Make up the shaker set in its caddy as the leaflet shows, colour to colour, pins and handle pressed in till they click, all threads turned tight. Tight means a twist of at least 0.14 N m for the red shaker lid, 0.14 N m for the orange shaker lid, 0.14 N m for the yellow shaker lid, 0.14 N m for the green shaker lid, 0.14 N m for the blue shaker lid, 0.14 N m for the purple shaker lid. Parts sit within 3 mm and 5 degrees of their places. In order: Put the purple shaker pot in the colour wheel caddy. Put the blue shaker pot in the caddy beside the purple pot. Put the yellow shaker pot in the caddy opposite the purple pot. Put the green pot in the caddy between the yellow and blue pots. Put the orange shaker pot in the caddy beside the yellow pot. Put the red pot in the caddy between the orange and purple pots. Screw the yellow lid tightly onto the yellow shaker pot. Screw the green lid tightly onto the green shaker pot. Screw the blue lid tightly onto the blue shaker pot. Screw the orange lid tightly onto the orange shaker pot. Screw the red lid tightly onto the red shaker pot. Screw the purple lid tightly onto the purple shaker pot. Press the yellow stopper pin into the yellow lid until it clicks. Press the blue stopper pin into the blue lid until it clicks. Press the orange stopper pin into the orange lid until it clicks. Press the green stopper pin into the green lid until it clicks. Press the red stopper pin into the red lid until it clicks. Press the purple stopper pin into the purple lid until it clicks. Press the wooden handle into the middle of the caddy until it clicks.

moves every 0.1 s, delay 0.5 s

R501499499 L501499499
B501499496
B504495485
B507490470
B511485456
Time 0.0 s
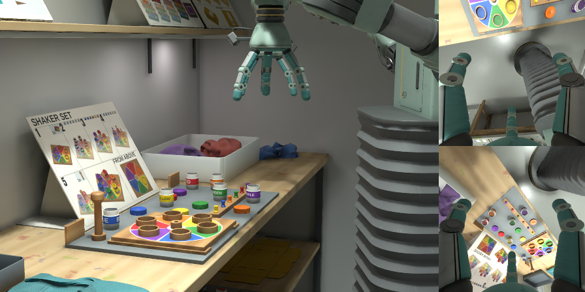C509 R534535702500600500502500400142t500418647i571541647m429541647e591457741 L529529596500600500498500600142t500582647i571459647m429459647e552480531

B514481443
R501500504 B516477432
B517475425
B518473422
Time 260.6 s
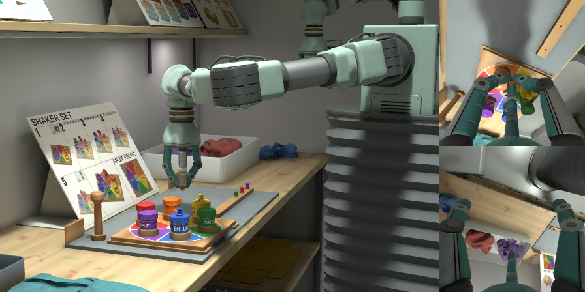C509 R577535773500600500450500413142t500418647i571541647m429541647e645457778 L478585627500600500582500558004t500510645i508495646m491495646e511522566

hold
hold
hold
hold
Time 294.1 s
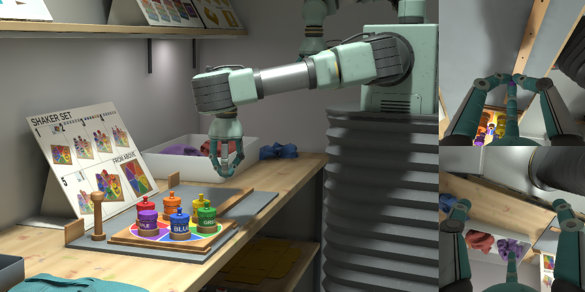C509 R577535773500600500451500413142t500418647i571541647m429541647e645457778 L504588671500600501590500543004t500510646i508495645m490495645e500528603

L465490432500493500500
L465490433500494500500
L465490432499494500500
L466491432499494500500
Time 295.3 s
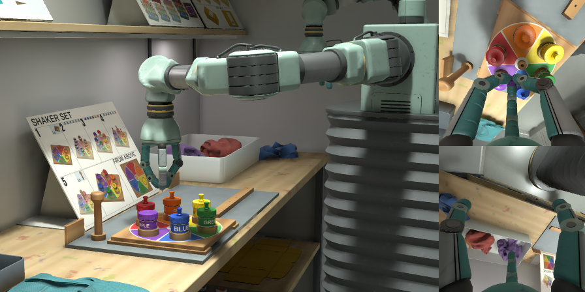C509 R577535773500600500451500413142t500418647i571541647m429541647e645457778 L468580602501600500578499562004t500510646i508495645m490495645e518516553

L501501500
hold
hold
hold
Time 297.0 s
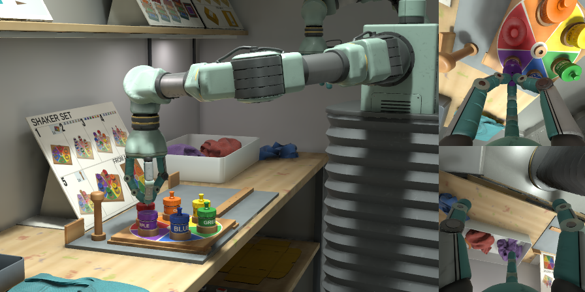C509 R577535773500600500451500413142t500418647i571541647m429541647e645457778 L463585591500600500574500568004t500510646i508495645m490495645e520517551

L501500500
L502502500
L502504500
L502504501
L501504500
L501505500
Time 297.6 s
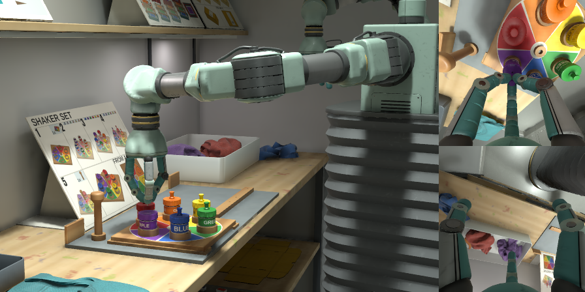C509 R577535773500600500451500413142t500418647i571541647m429541647e645457778 L463584591500600500574500568004t500510646i508496646m491495645e520517551

L501505500501500501500
L501505500
L501504500
L501505500
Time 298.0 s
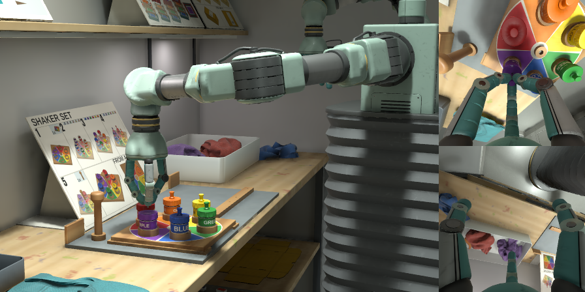C509 R577535773500600500451500413142t500418647i571541647m429541647e645457778 L463586591500600500574500568004t500510646i508496646m491495645e520517551

L502506500
L502507500
L501509500
L501510500
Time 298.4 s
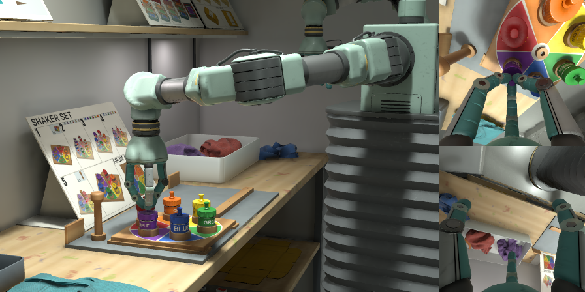C509 R577535773500600500451500413142t500418647i571541647m429541647e645457778 L463588591500600500574500568004t500510646i508496646m491495645e520518551

Lt500488493i485508491m514510491
L501499499
hold
hold
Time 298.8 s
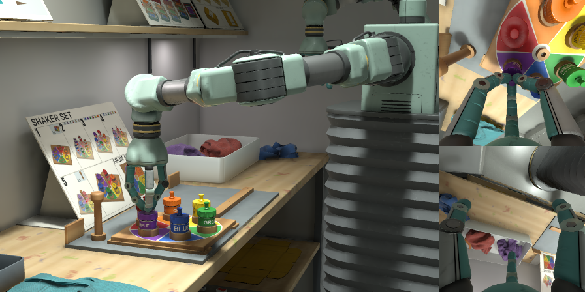C509 R577535773500600500450500413142t500418647i571541647m429541647e645457778 L463589591499600501574500568004t500510646i508496646m491495645e520519551

hold
hold
hold
L502499500500499500500t500490495i488507493m512508492
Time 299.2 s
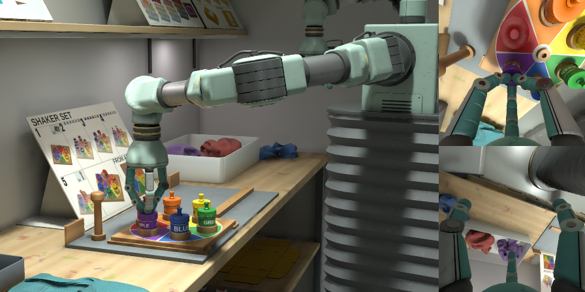C509 R577535773500600500451500413142t500418647i571541647m429541647e645457778 L463590591499600501573500568004t500509645i508495646m491495645e520519551

L501499500500498500500t500496498i495503497m505503497
Lt500501500i501500500m499500500
L501498500t500502500i502499500m498499500
Lt500503500i503498500m498499500
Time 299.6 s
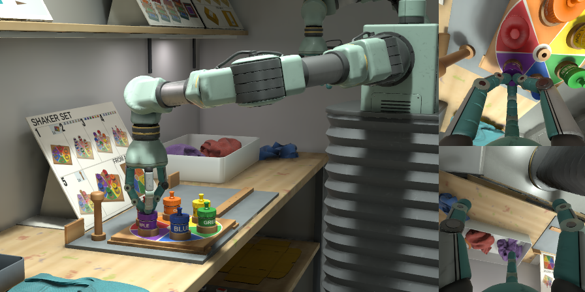C509 R577535773500600500451500413142t500418647i571541647m429541647e645457778 L463590591500600501574500568004t500510645i508495646m491495645e520519551

L501496501t500504500i503498500m497498500
L501489501500499500500t500513500i512493500m489494500
L499481501t500518501i516491501m485491501
L492471501500496500500
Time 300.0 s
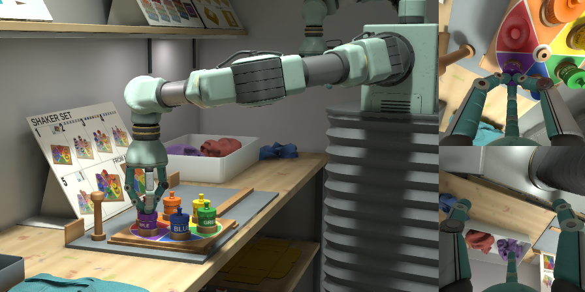C509 R577535773500600500451500413142t500418647i571541647m429541647e645457778 L463590591500600501573500569006t500511646i509495646m490495646e520519551

L482466502500492500500
L466467504500486500500t500502500
L454474506500481500500
L449483507499479500500
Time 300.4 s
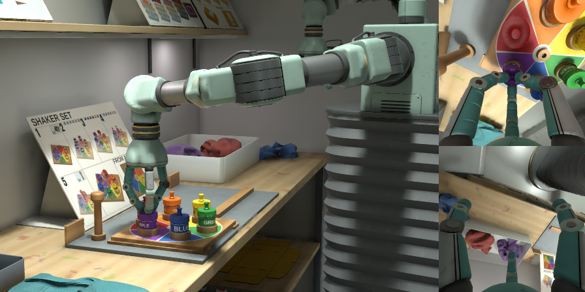C509 R577535773500600500451500413142t500418647i571541647m429541647e645457778 L463589591500600501572500569017t500517646i513492646m485492646e520519551

L452490507499478500500
L461495505499478501500
L471498503499479501500
L483500501500484501500
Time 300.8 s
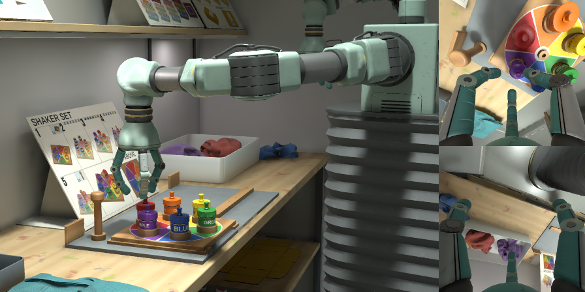C509 R577535773500600500451500413142t500418647i571541647m429541647e645457778 L457579592500600501566500575046t500531647i526485647m473485647e517516554

L491501501500489501500
L497501500500494501500
hold
hold
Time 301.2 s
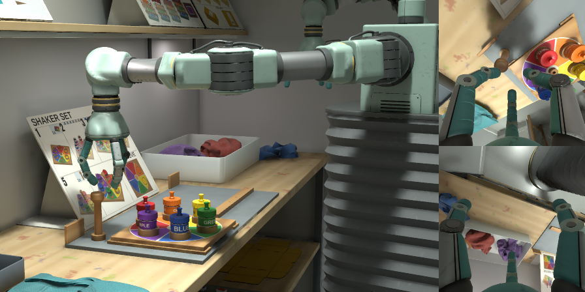C509 R577535773500600500451500413142t500418647i571541647m429541647e645457778 L440575594501600500545499589046t500531646i527485647m473485647e507515571

hold
L502504500
L502510499
L502516499
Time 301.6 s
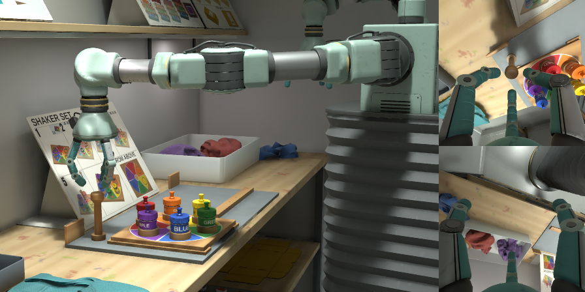C509 R577535773500600500451500413142t500418647i571541647m429541647e645457778 L435576594500600501530500595046t500531646i527485647m473485647e504515578

L502518500
L502515500
L502510500
hold
